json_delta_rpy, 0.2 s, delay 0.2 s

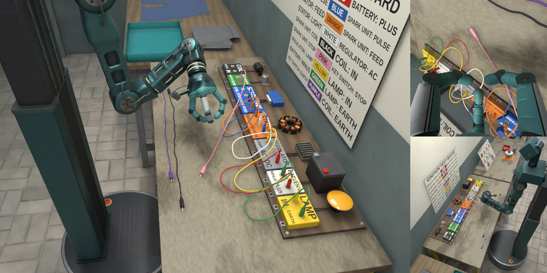R 388 -85 122, 25 -42 -87, 15 91 -39, 24, tips 0 -20 136, 18 10 136, -18 10 136. Base. Camera 233 -894 755, 13 75 -65, 99 -14 3

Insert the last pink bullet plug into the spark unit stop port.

{"arm": {"position": {"x": -9.5, "y": -21.8, "z": -20.7}, "rotation": {"roll": -2.6, "pitch": 6.1, "yaw": -4.2}}}
